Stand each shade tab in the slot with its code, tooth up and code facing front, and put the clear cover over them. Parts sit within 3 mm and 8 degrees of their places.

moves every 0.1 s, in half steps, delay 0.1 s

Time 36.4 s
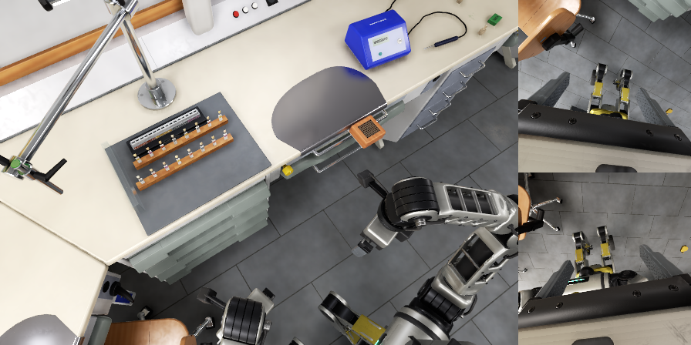C567 R563681293500600500568500573110e627661293 L495701249500600500568500573110e485679186

hold
R500496500 L500496500
R500484500e500484500 L500484500e500484500
R500470500e500468500 L500468500e500468500
R500456500e498458500 L500456500e500458500
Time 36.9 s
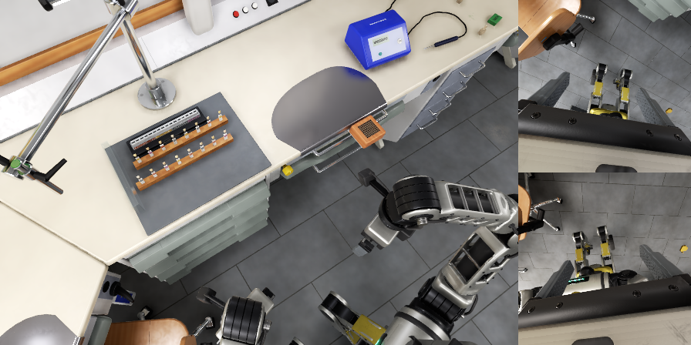C567 R563679293500600500568500573110e626660293 L495698249500600500568500573110e485678186

R500446500e495454494 L500448500e504454504
R500450500e498456498 L500450500e502454502
R500456500e500456500 L500456500e500456500
R500458500e500456500 L500458500e500458500
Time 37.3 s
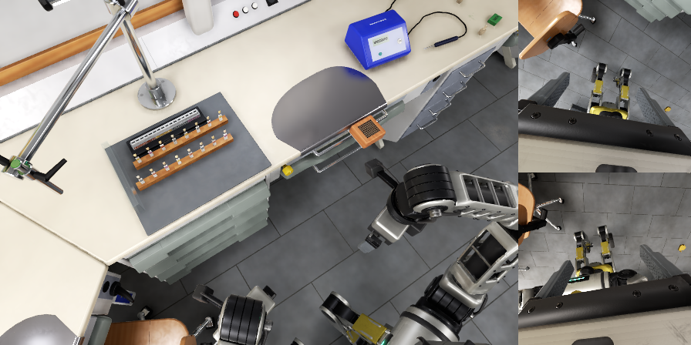C567 R563668293500600500568500573110e626650293 L495688249500600500568500573110e485668186

R500458500e500456498 L500458500e500458500
R500460500e500458500 L500458500e500458500
R500460500e500458502 L500458500e500458500
R500462500e500460504 L500462500e498458498
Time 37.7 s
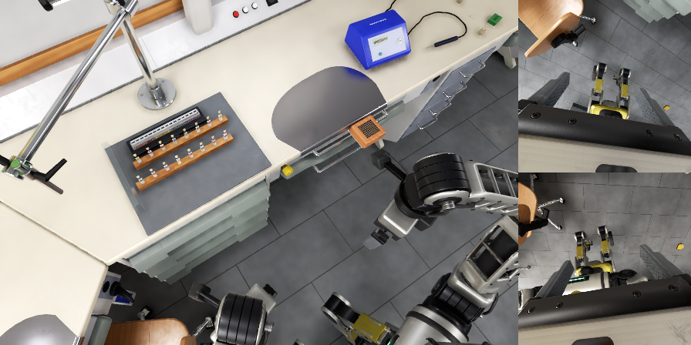C567 R563659293500600500568500573110e626641292 L495678249500600500568500573110e485659186

R500470500e505462506 L500472500e496462496
R500484500e504476504 L500486500e496478496
hold
R500500500
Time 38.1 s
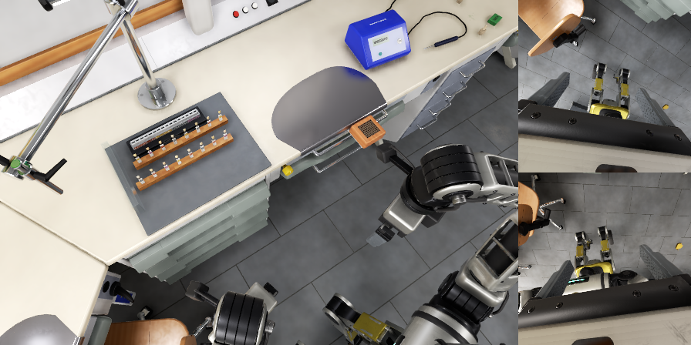C567 R563654293500600500568500573110e627634293 L495674249500600500568500574110e485652186

hold
hold
hold
B506500493
B519500478
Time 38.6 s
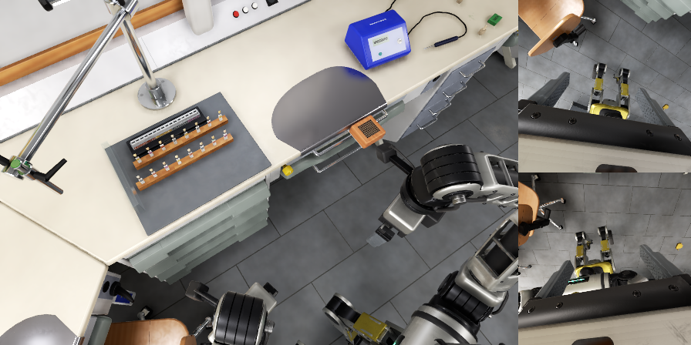C567 R563654293500600500568500573110e627634293 L495674249500600500568500573110e485652186

B534499460
R497502508 B546498446
L499502506 B553497437
R502500502 B555497435
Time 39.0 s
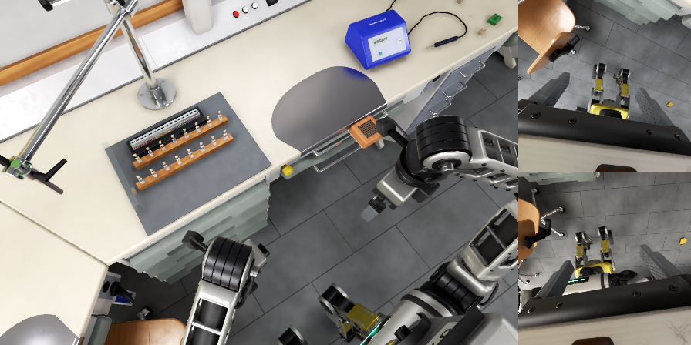C567 R563654306500600500577500564110e626634298 L490674272500600500577500564110e474652205

B552497438
B543497448
B531498462
B516499480
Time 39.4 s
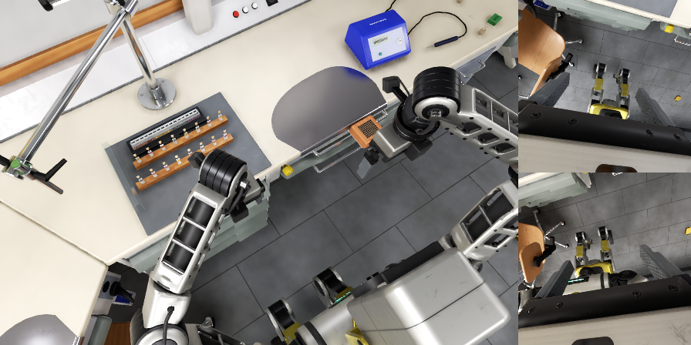C567 R566654325500600500587500550110e627634306 L487674304500600500587500550110e460652243

R499498494 B506500490
L499498494 B506500486
B514500472
R501502506 B523499457
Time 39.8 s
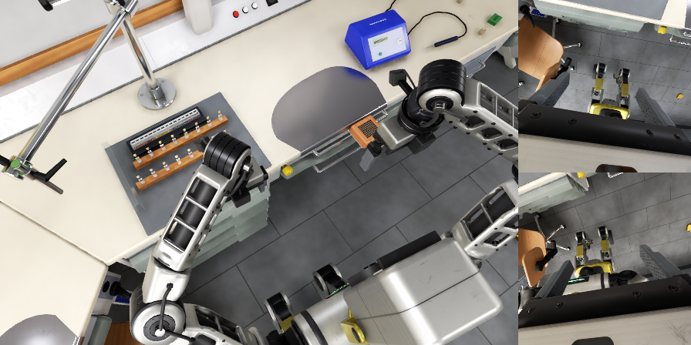C567 R568654327500600500589500546110e628634307 L489673310500600500589500546110e458652253

B530499445
L500500504 B535498436
B538498429
R502500502 L502500502 B539497425
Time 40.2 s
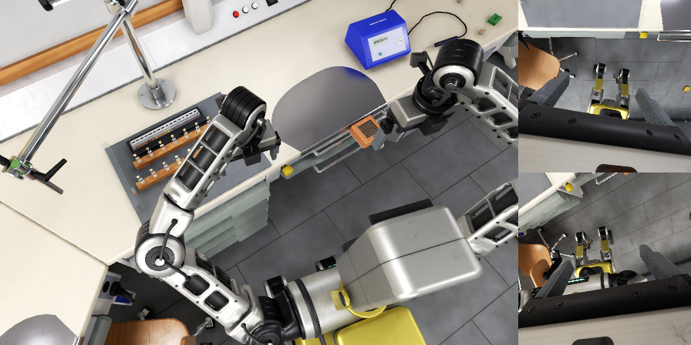C567 R577654338500600500595500530110e632634307 L496673334500600500595500530110e456652280

B539497425
B538498429
B534498435
B529498444
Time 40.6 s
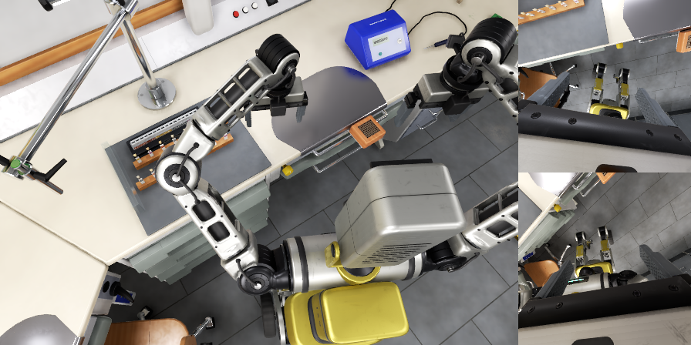C567 R592654348500600500600500509110e639634306 L512673362500600500600500509110e461652318

B523499455
B517500468
R496498498 L496500498 B509500483
hold
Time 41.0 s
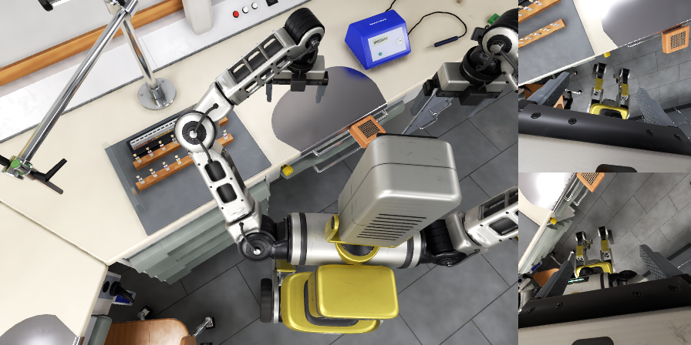C567 R601654353500600500600500496110e643634305 L523674376500600500600500497110e468652342

R498500498
hold
hold
hold
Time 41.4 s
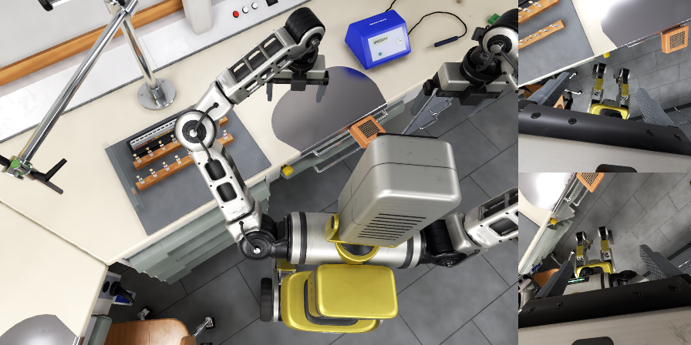C567 R601654352500600500600500496110e643634305 L523673376500600500600500496110e469652343

hold
hold
L480512500500486500489e481500486
L458528500500468500469e461498469
L436542498500452500500e444500453
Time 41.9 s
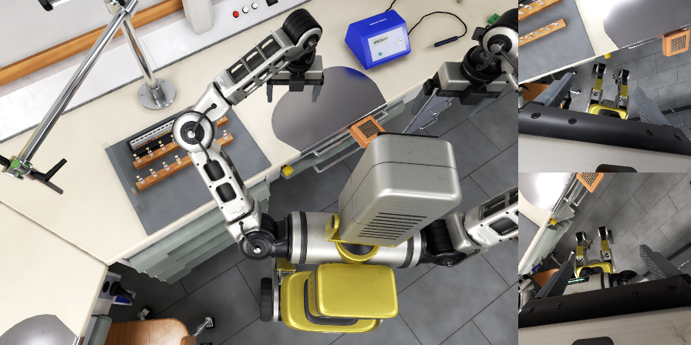C567 R601654353500600500600500496110e643634305 L520675376500600500600500504084e467652342

L421552497500440500479e435512452
L413556498500434500500e432528458
L414558500500434500480e434538462
L414558500500436500500e438540463
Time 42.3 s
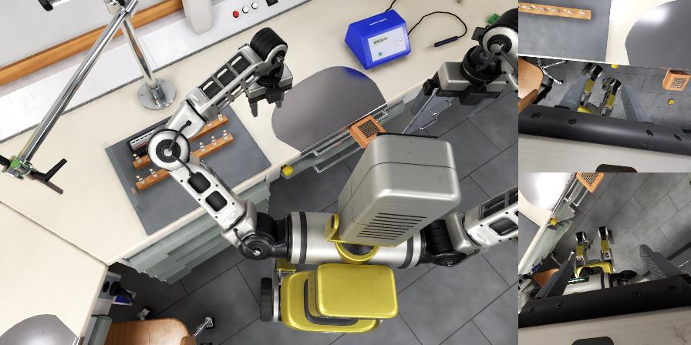C567 R601654353500600500600500496110e643634305 L504687376500600500589500546043e454655332

L415558498500436500482e442544463
L415560498500434500500e446548463
L416560500500434500500e452550462
L416560500500434500500
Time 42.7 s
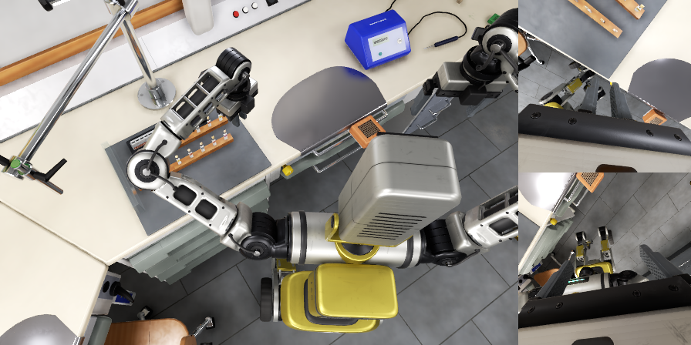C567 R601654353500600500600500496110e643634305 L485700376500600500557500582020e441664324

L415560498500434502500
L415562498500434502500
L417564497500436500500
L419566497500436500500
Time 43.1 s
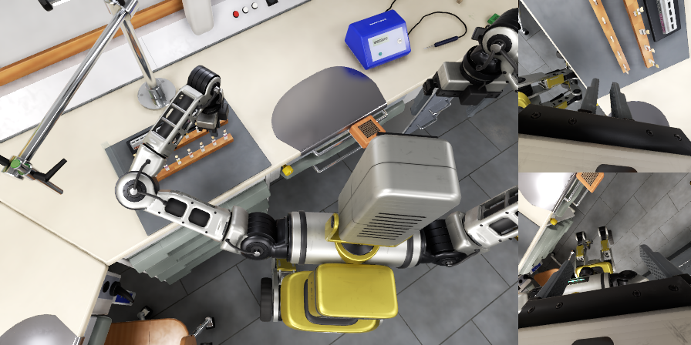C567 R601654353500600500600500496110e643634305 L467713375500600500511500599020e433676317

L420566499500436500500
L426566499500436502500
L434564498498442502500
L454552498500456500500
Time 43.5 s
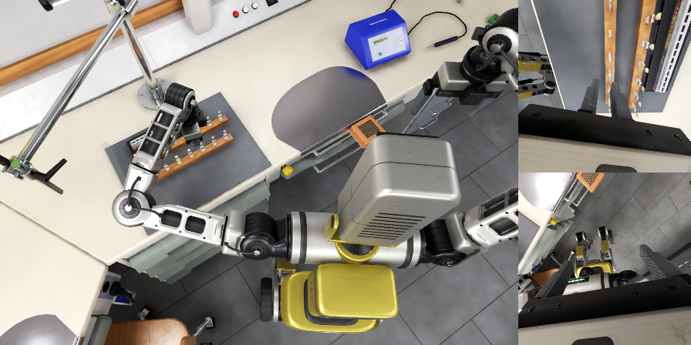C567 R601654353500600500600500496110e643634305 L451727375500600500464500593020e428689310

L474538500500470500500
L488520501500484502500
hold
hold
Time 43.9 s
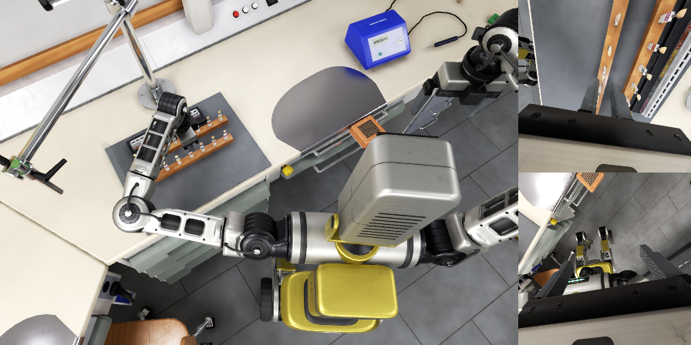C567 R601654353500600500600500496110e643634305 L446734375500600500447500585020e427694307

hold
L502528500
L500558500
L500566500
L500554500
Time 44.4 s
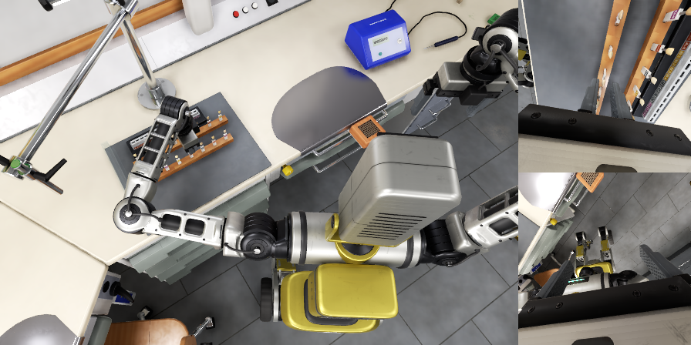C567 R601654353500600500600500496110e643634305 L446740375500600500447500585020e427695306

L500532500
L500514500
hold
hold
